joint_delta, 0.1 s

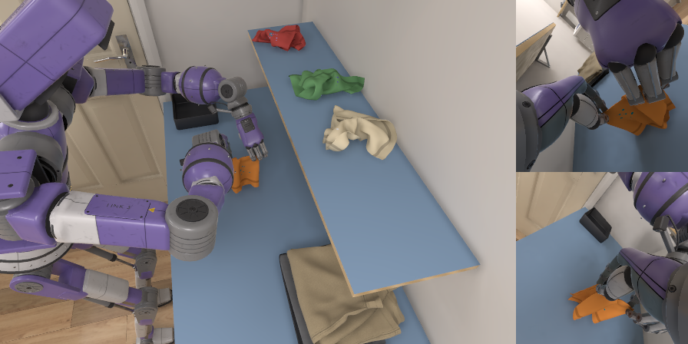R joints 104 21 -101 103 66 -39 -1, 445 105 908, 21 2 -98, 5 100 3, 0, tips 16 45 122, 19 56 125, 3 58 126, -13 60 122. L joints 75 39 -53 88 83 -64 -54, 552 108 907, 21 -1 -98, -10 99 -3, 0, tips 16 -41 123, 22 -56 124, 4 -56 126, -13 -60 122. Torso joints 453. Base. Camera 416 -625 1700, 13 64 -76, 97 -23 -3

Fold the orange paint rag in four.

R492498498495493504500500t505515493i500485494m500497500r500500500 L494498499494499506493500t502490497i499511495m500501499r500500500 B500500500
